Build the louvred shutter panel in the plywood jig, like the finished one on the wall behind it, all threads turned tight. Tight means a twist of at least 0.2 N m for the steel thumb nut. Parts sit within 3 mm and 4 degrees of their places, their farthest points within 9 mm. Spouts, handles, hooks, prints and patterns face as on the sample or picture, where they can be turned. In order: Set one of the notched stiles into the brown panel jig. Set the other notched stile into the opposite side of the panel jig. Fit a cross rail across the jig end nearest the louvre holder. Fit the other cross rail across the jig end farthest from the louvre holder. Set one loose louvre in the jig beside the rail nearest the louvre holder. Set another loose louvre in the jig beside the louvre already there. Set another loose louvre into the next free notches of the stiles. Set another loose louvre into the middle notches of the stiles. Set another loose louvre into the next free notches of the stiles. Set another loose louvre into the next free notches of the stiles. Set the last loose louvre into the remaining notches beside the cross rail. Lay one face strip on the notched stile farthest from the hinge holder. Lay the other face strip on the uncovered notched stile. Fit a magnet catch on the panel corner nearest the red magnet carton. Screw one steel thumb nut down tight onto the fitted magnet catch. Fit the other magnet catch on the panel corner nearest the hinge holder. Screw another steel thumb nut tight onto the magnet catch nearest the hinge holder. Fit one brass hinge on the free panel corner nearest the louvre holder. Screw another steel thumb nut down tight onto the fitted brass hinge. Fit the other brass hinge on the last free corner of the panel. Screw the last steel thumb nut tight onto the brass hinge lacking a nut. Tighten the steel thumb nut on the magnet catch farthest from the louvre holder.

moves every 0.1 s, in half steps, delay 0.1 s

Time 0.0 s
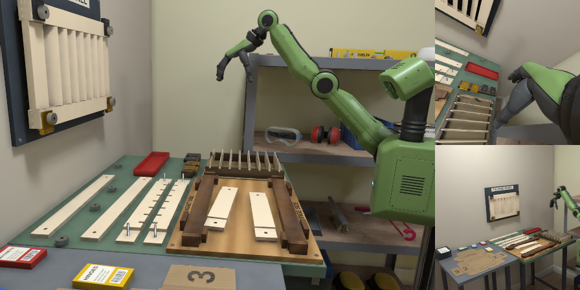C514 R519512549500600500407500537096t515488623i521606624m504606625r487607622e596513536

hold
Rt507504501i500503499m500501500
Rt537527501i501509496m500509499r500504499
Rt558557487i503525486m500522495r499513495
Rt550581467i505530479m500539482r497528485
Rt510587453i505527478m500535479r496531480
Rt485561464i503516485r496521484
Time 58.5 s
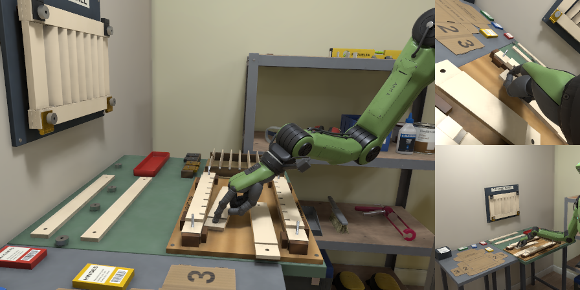C514 R520589429493600498401492489000t532579594i529611621m505540564r490537559e606553477

hold
R502504501
R506502500
R512502502i500499500
R518502502501498498500
R525502502
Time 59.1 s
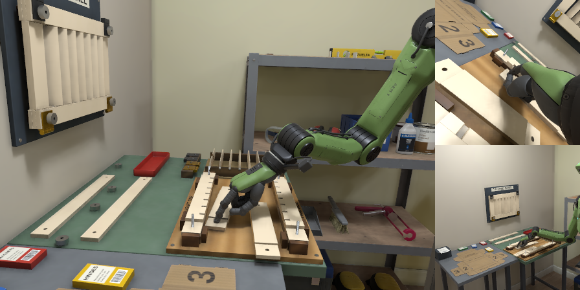C514 R521590429493600498401493489000t532579594i529612621m505540564r490537559e607553477

R529500501501498498500i500497501
R530500503501496498500i500496501
R530502503
R528502503500496500500
R527502502i500497501
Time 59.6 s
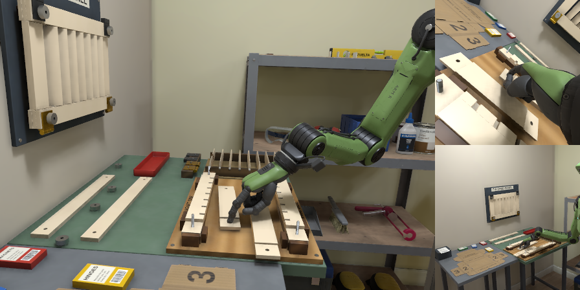C514 R529589430493600498401493487000t532579594i529611621m505540564r490537559e612555481

R519500500i499496501
R511496499501500498500i499496502
R505484497i499497501
R501472496500502500500i500499501
R497468497500504500500i500502500
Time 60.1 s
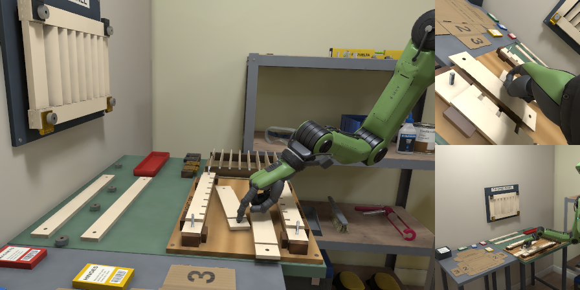C514 R532587430493600498401493486000t532579594i528607622m505540564r490537559e615555483

R499472497i500503499
R499484497500502500500i500502499
hold
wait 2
Rt500498502
Rt499484516i499499501m500499512
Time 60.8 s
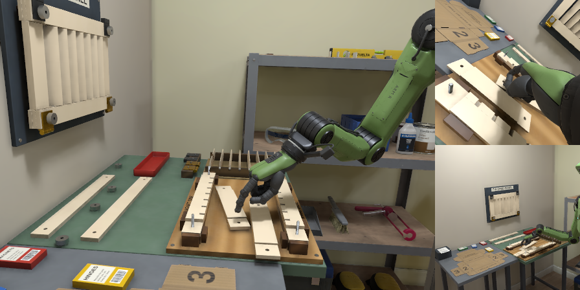C514 R532582430493600498401493488000t532578595i528610621m505540564r490537559e613555482

Rt494457529i497498502m500510539r500501502
Rt489432528i496497503m500541556r500502504
Rt487433514i496496502m502564545r500501504
Rt488450501i498498502m501556521r500501504
Rt492473496m500530503r500501504
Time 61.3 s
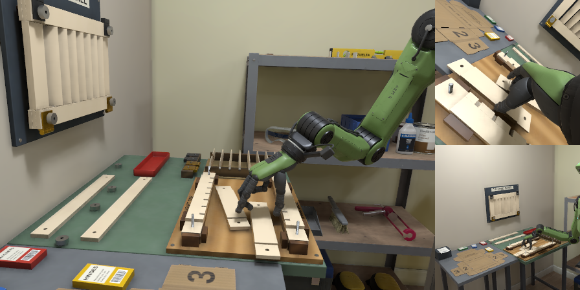C514 R532582430493600498401493488073t521509627i524606624m506588625r490539563e613555482

Rt494479495m500510499
Rt496479494
Rt496477493
Rt496475492m500501500
R509502505t496473491
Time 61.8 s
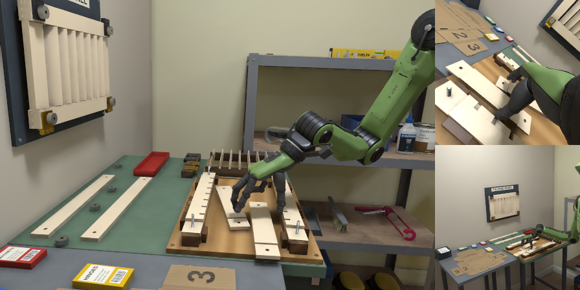C514 R531582429493600498401492488089t517501626i524604625m506606625r490540566e612554482

Rt498473491
Rt494472490
Rt493472489
Rt494470488
Rt497469487
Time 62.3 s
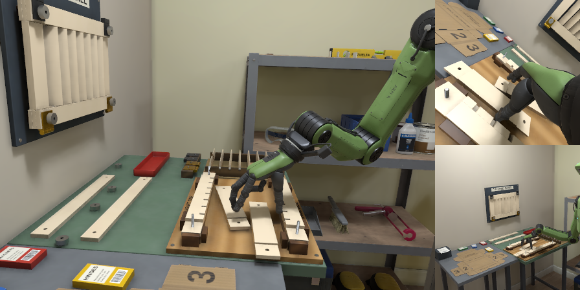C514 R530582430492600498401492488092t514499626i524604625m506606625r490540566e612554482

R516496503t499468486e506494500
R515484505t500466485e506480502
R515472505t500465483e508468502
R515464505t500465483e506462502
R515456505t499469484e504460501
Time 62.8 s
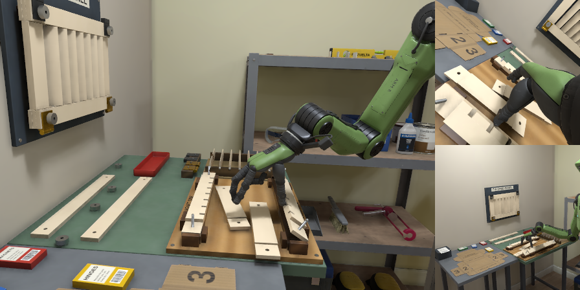C514 R530576429492600498401492488096t516486622i524604625m506606625r490540566e612550482

R508456502e503458503
R498454499t500512507e500456500
R498454499t500518509e498456499
R498458499t500517508e500458500
R500460500e500458500
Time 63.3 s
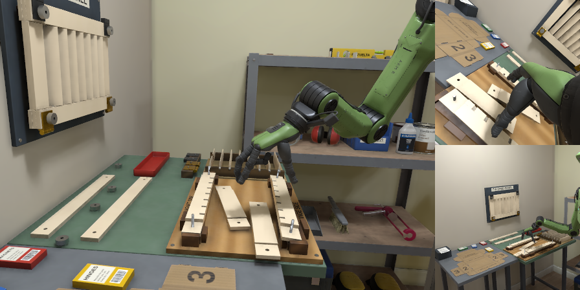C514 R532564430493600498401493488096t515480620i524604625m506606625r490540566e613538482

R502456501e500458500
R500454500t500502501e500458500
R500458500e500458500
R500458500e500458500
R500458500e500458500
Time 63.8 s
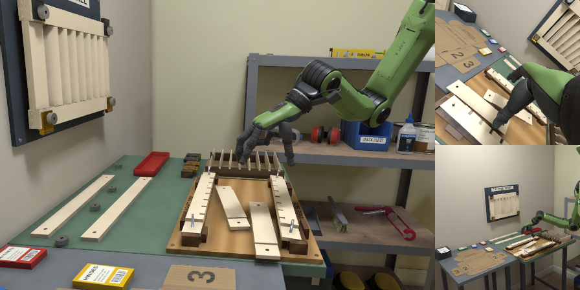C514 R532552430493600498401493488096t515488623i524604625m506606625r490540566e612527482

R500460500e500458500
R500460500e500458500
R500460500e500458500
R500466500e502458501
R500478500e502468501
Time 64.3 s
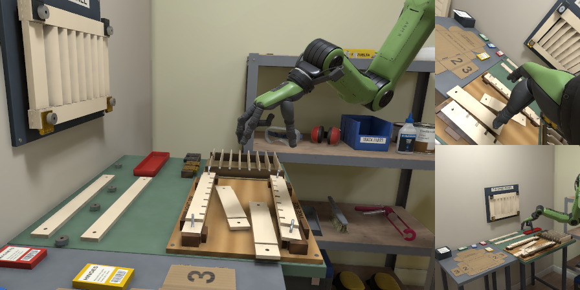C514 R532541430493600498401493488096t515488623i524604625m506606625r490540566e613515482

hold
hold
hold
hold
hold
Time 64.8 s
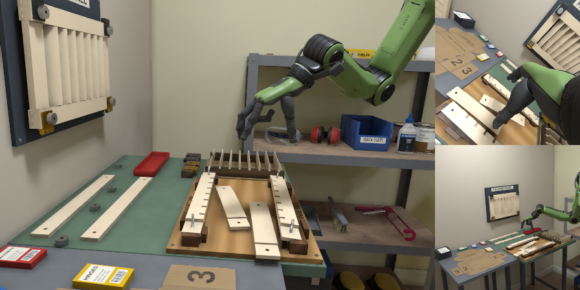C514 R532539430493600498401493488096t515488623i524604625m506606625r490540566e613511482

R492518506502500501500t500503501i500496501m500496500
R481542515504500499500t500511501i500488500m500488500
R470562520504500499500t500512501i500489500m500488500
R465574524504500499500t500512500i500493499m500488500
R464580528504500499500t500511500i500491499m500488500
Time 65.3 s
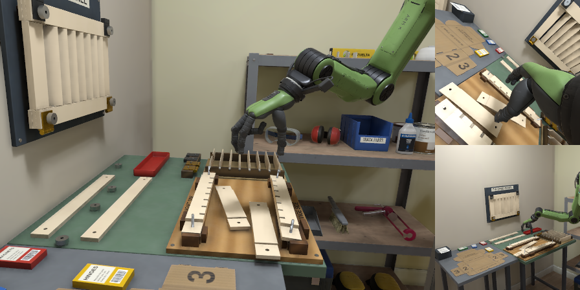C514 R527549433494600501401494487079t515499625i523592626m506595625r490540566e612511482

R464578528504498501500t500512500i500489500m500488500
R464576528t500506500i500498500m500498500r500500499
R467572529502500501500t500514499i500495500m500495499r500501498
R470564528t500501500i500499500m500499500r500501500
R474552523502500501500t500510499i500492499m500492499r500500499
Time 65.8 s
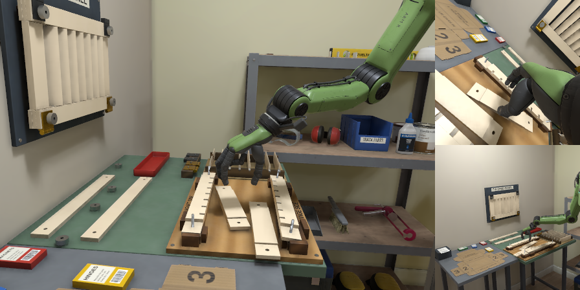C514 R518571441494600504401495487053t515515624i523583625m506583625r490540565e608510480

R481538519t500496500i500499500m500499500r500500501
R489526515
R495514509m500502501
hold
hold
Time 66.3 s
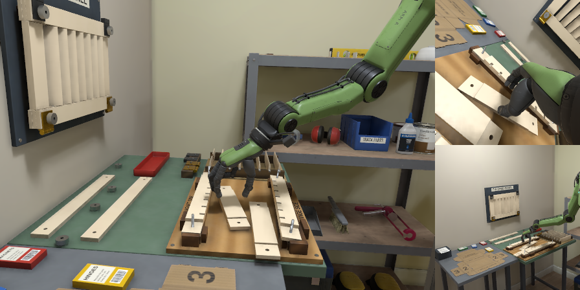C514 R514579445494600504401495487053t515513624i523581625m506581625r490541566e605509477

hold
hold
R501508503
R501516503
R500526500
R500532500499500497500
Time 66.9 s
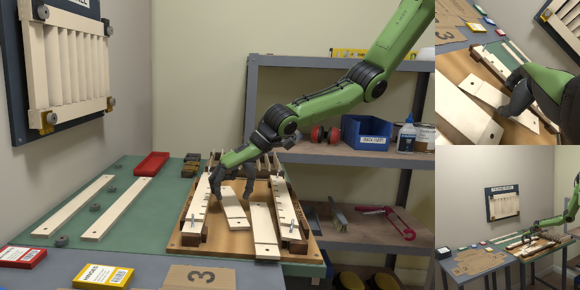C514 R515581445494600504401495487054t515512624i523581625m506581625r490541566e604509477

R500534500
R498528499
R500520500
R500510500500500500500
R502506501
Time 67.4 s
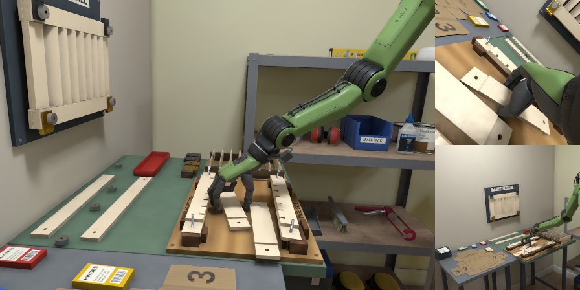C514 R515589445496600504401496486054t515512624i523581625m506581625r490541566e602508472

hold
hold
R500500500t500506500i500495500m500495500
hold
Ri500495500m500495500
Rt500500501i500495500m500495500
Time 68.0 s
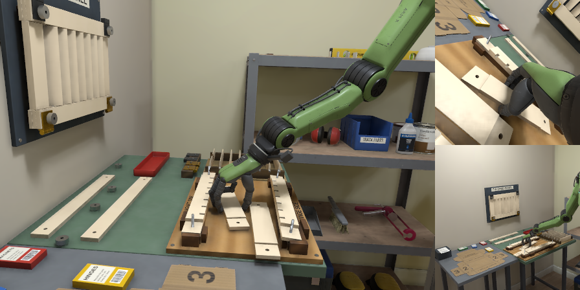C514 R515589445496600504401496486046t515516624i523577625m506577625r490541566e601508472

Ri500499500m500499500
Rt501514498i500494499m500494498r500500499
Rt502530493i499488498m500489496r500500497
Rt504539488i498483496m499484494
Rm499483494r500500497
Rt504538488i498480495m499481494r500500497
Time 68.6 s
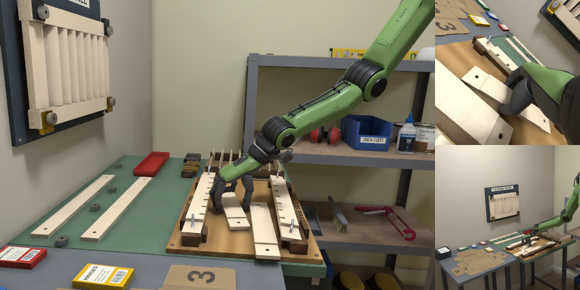C514 R515589445496600504401496486042t515518624i524575625m506575625r490541563e601508472

hold
Rr500500497
hold
R499494502r500501497
R500482500
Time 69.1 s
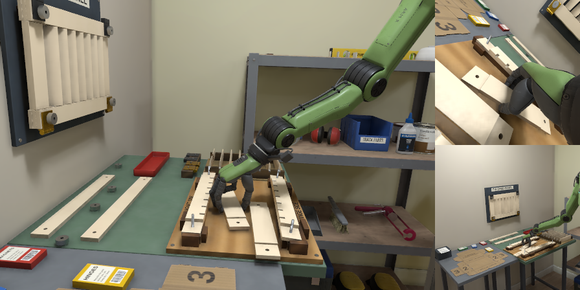C514 R515589445496600504401496486042t515518625i523575625m506575625r490541559e601508472

R498462499502502501500
R499446502t503538487r500501498
R498434508501510498500
R496430518497524495500
R492430525496534492500
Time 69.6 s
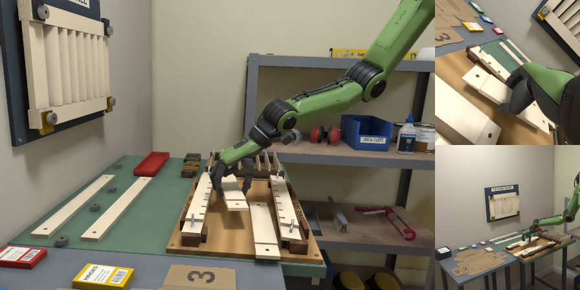C514 R514576446497600504400497493042t515518624i523575625m506575625r490542556e604508477

R493436529496536492500
R496444532496536494500
R502456539498536493500
R504466545500538494500
R504470547500538494500
